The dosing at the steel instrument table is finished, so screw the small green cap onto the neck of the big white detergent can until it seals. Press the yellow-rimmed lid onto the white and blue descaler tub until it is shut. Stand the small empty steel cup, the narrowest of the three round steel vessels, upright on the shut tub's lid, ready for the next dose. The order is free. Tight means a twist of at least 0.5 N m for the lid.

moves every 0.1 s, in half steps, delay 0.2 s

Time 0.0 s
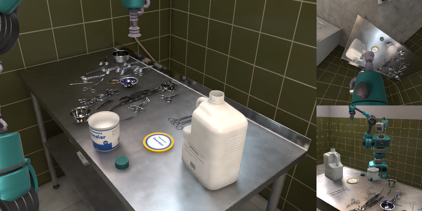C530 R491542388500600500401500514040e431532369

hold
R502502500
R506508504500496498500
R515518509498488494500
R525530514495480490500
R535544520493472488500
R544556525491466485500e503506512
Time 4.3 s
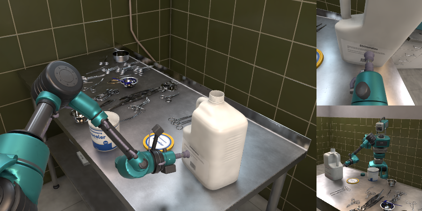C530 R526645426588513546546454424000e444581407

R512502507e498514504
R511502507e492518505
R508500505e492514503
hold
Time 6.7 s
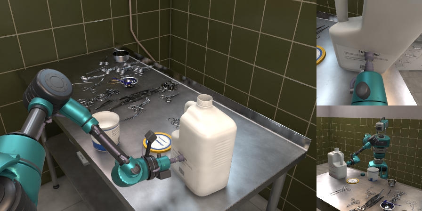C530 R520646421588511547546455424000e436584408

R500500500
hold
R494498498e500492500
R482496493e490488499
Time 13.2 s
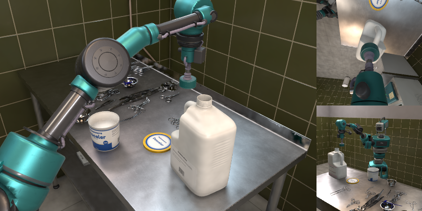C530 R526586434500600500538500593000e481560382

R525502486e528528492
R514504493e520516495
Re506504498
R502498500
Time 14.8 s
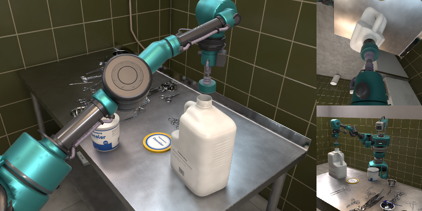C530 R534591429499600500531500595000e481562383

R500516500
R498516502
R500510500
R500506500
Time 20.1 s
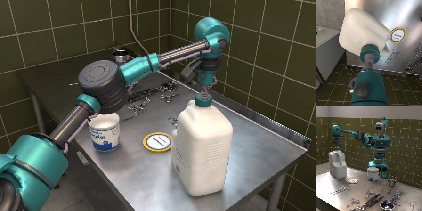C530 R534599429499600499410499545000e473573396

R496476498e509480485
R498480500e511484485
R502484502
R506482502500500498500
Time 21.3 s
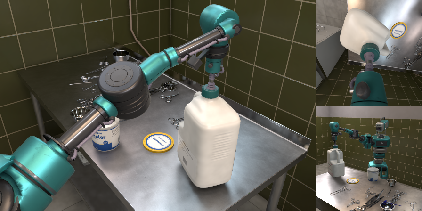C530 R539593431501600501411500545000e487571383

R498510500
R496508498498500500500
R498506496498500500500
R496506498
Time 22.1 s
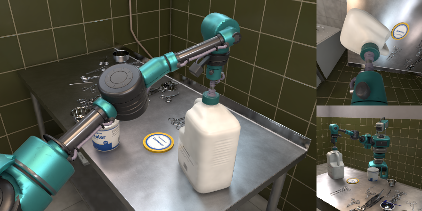C530 R539597431500600500411500545000e484572387

hold
R498502498
R498508498
R496510498
R500520498500500502530
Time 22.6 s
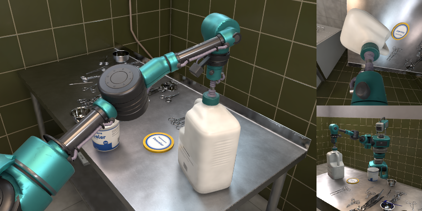C530 R539598431500600500411500545000e483572388

R502520498498500502500
hold
hold
hold
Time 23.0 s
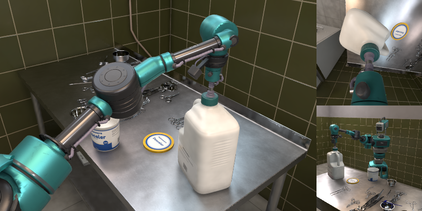C530 R538599431500600500410500545040e481573390

R500506498
R500504498
R498494496
R489482493500496500500
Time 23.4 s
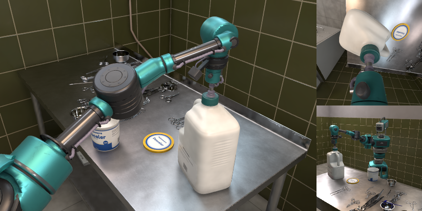C530 R538600431500600500410500545040e481573390

R482466493500474500500
R472450500500450500500
R462446508500436500500
R451452517500430500500
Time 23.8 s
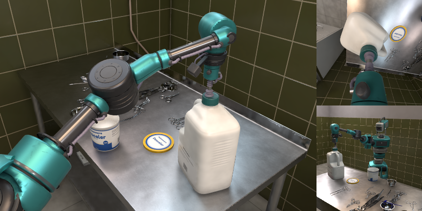C530 R535594430500600500405500532040e477568390

R440472526500428500500
R432494531500428500500
R432510533500426500500
R434520534500426500500
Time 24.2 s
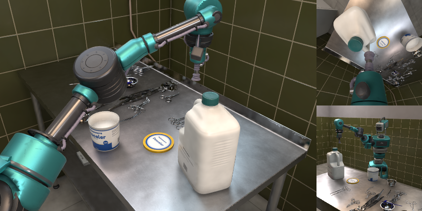C530 R524586434500600500402500479040e466564394

R438530534498428500500
R442538534498428500500
R450546535500426500500e455508515
R460554537500428500500e467510510
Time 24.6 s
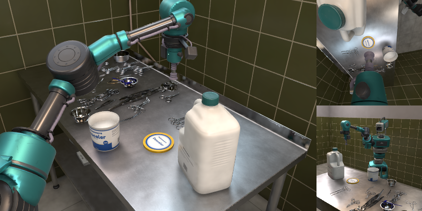C530 R510591442500600500428500430040e452565400

R468560536500428500500
R474564536500428500500
R480566535502428500500
R484566535502428500500
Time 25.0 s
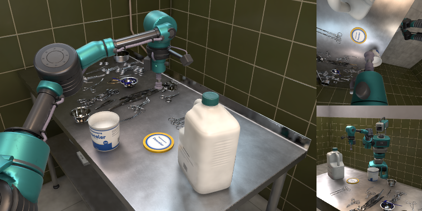C530 R502602449500600500469500405040e447567402

R488566533500430500500
R494562528500434500500
R496554524500444500500
R497542518502456500500
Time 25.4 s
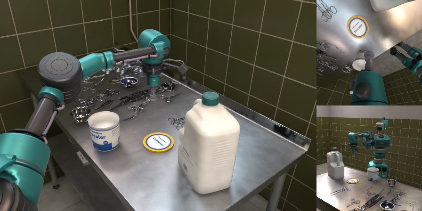C530 R498618457500600500529500404040e448575405

R499528512502472500500
R500516506500484500500
R500506502
R500502502500498500500
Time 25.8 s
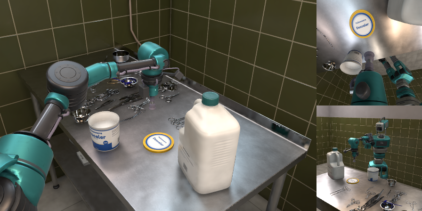C530 R497626461500600500556500417040e449579406

hold
R500500500
R500502500
R500516500498500500500e497512508
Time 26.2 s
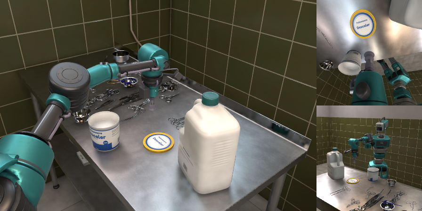C530 R497627461500600500557500418040e450579406

R500536502e487534519
R500552502498500502500e478548528
R500552500e474554530
R500548498e474554526
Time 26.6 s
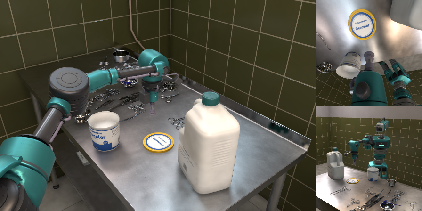C530 R497634461499600498557499418040e447585409

R500528500500500498500e479540517
R500526500e485536515
R500534500500500500500e485544515
R500534500e485550515
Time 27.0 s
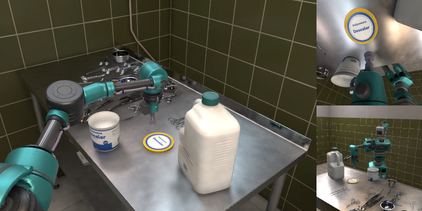C530 R497644461500600498557498418040e443596414

R500532500502500500500e487552515
R500536498e487556513
R500532498502500500500e489556513
R500522500e493550511
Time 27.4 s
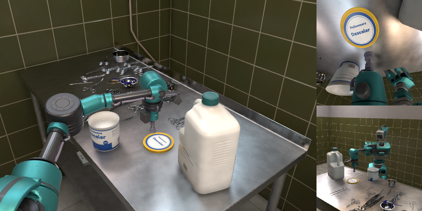C530 R497652461500600499557499418040e439608417

Re498530506
R500500500
hold
hold
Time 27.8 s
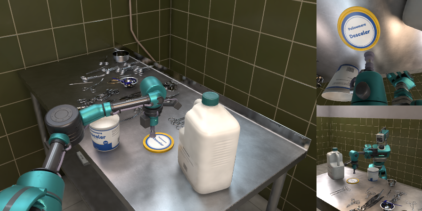C530 R497654461500600500557500418040e438615419

R500504500500500500500
R500504500502500500460
R505504512
R514504527
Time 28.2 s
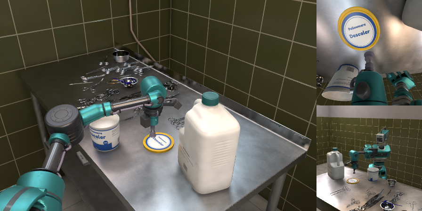C530 R497654461500600500557500418040e438615419

R523518539
R525536544
R518550535
R509556515
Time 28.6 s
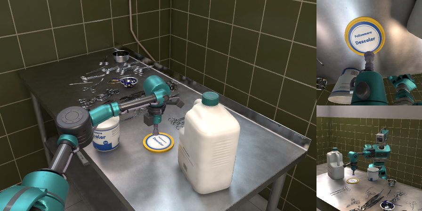C530 R501658469500600500557500418000e449618419

R500546502
R498530500
R500516500
hold
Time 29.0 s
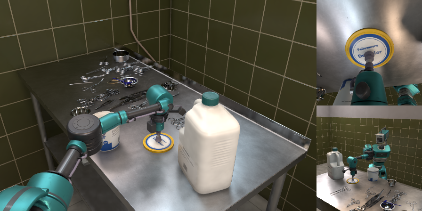C530 R502667471500600500557500418000e451623419

hold
R500488500500496500500
R500468500500488500500
R498440500500468500500
R494420498500450500500
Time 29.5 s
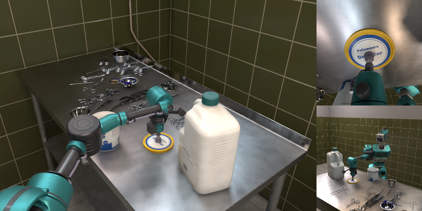C530 R502666471500600501559501419000e451621419

R490406497500436500500
R484402495500430500500
R469406490500428500500
R449416485500428500500
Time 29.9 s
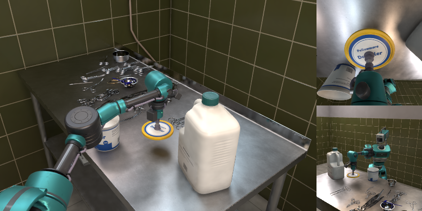C530 R501647470500600501586500450000e451611417

R429432481498428500500
R415450482498428500500e415458488
R405468490500426500500e413458482
R400482501500428500500e424462477
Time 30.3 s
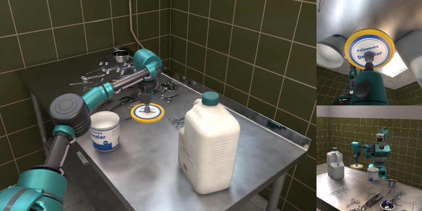C530 R488630467500600500600500502000e437601415

R406494510498434500500e442470476
R415498514498438500500e464458470
R425500515500446500500e480452467
R437502514502456500500e488464475
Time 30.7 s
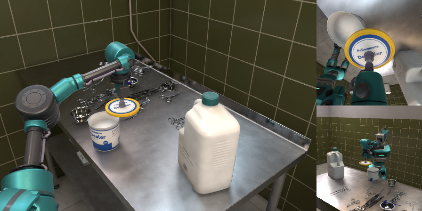C530 R467627467500600500585500552000e424593409

R457502511502470500500e497478488
R476502508500482500500
R488500505500492502500
R494500502500498502500
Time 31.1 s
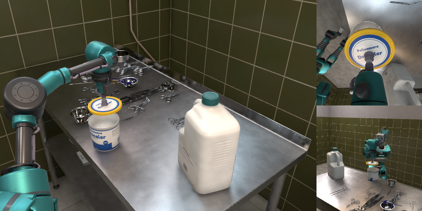C530 R455627470500600500566499575000e422587405

hold
hold
R500516500e500498498
R500534498e500496498
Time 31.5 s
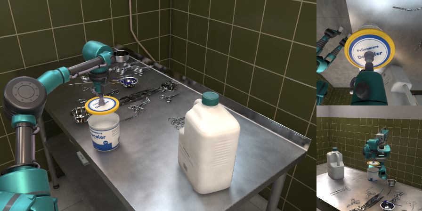C530 R454627471500600500564500577000e422587405

R500544498e498498498
R500548500e498502502
R500542500e498504502
R500530500e498504502
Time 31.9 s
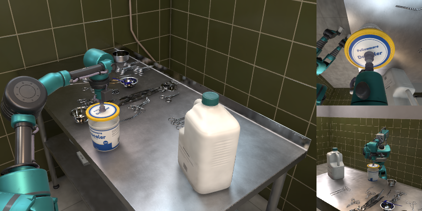C530 R454636470499600500565500576000e422587405

R500520500e500504502
R500514500e500502502
R500512500
R500510500
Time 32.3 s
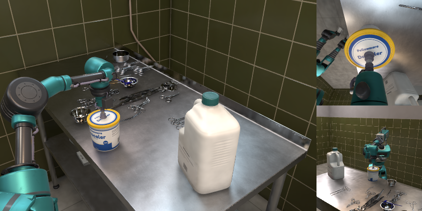C530 R454642470499600500565500576000e422588406

R500514500
R500520502
R500524502498500500500
R500528502
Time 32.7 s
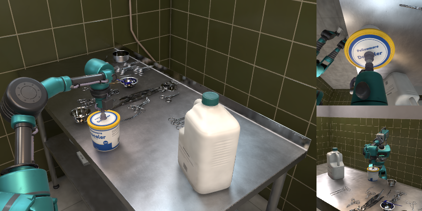C530 R454642470500600501565499576000e422588406

R500530502
R500530502
R502530504
R502532504
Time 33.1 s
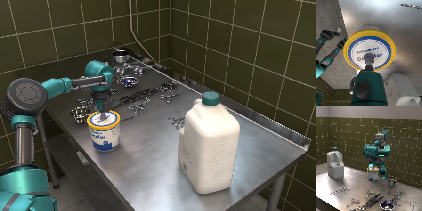C530 R454644470500600501565499576000e421589406

hold
hold
R502520504
R502510504498500500530
R502508504
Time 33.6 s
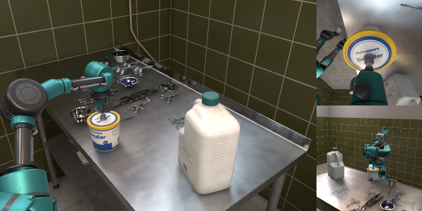C530 R454644470500600501565499576000e421589406

hold
R502508502
hold
R500508502
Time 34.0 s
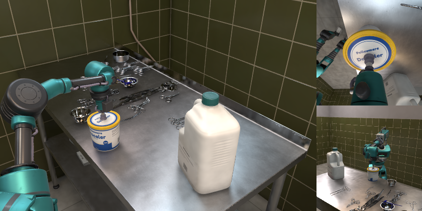C530 R454644470500600501565499576040e421589406

R500506502
R500492502
R498476504500498502500
R493454509506486502500
R485438517512472499500
R464446534518462499500
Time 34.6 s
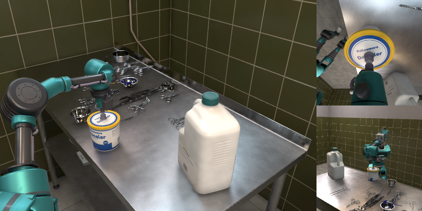C530 R454640471500600501563499578040e422587405

R448470556522458499500
R438500566524456496500
R436526566524456494500
R436540564524456492500e497524516
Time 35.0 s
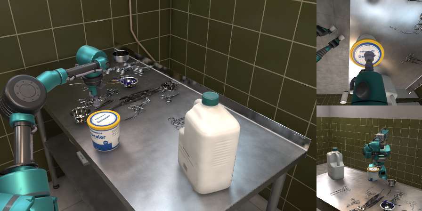C530 R445631480499599516538486591040e421587405

R440546562523458490500e501524516
R450548557521460491500e503530518
R455548551519464489500e499534516
R465542540517472491500e499528514
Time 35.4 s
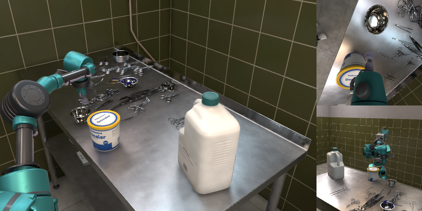C530 R431640494497595531505469595040e421593409

R472534532514478493500
R483522521510486495500
R491514511
R494506504
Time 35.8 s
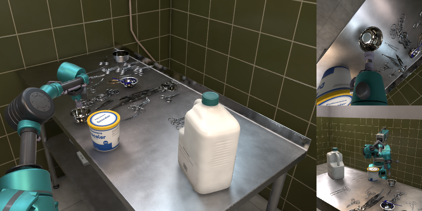C530 R424648503496591541484459590040e421599412

R498502502500500500500
hold
hold
R498516504
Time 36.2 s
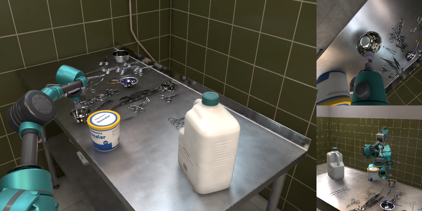C530 R423649504496591542482458589040e421600412

R499536510498500500500
R499552516
R499560518498500500500
R499556516498500500500
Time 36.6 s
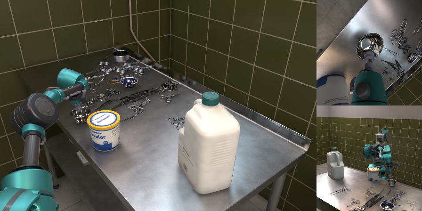C530 R423656506496591541482459589040e423605415

R499546510498500500500
R500532506
R500520504
R500514502498500500500
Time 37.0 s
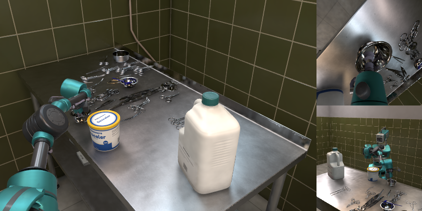C530 R423666508496592540482460590040e426615418

R500512502
R500508502
hold
R500504500
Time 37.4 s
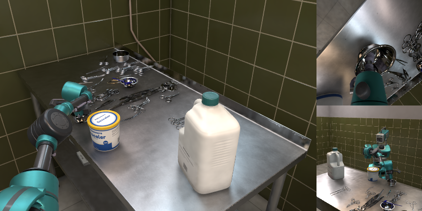C530 R423668509496592539482461590040e428618419

hold
R502504498
R505502486492500499500
R510504471482500497500
R514506463478500497500
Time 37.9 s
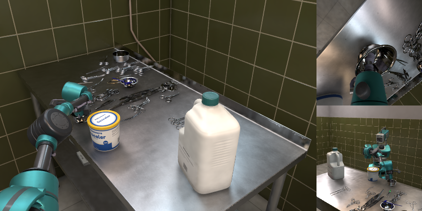C530 R423668507496593537482463591040e427617418

R515506461476500498500
R513504459474500498500
R515506459474500498460
R515504459474500498500
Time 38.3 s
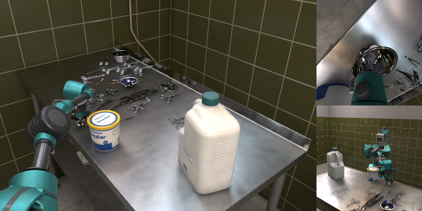C530 R426669499498598520482480596040e427615418

R515504459476500498500
R512504467480500497500
R507502478486500499500
hold
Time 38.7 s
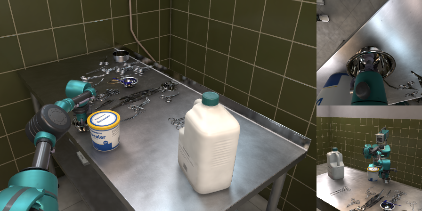C530 R429669491500600503482497598000e428614418

hold
R500504498
hold
hold
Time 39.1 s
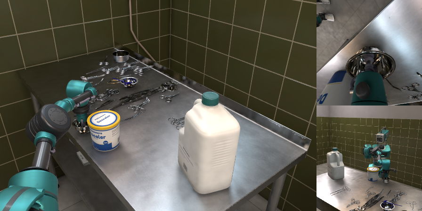C530 R429669490500600501482499598000e428613418

R500488500
R498470500
R496448502
R494432500
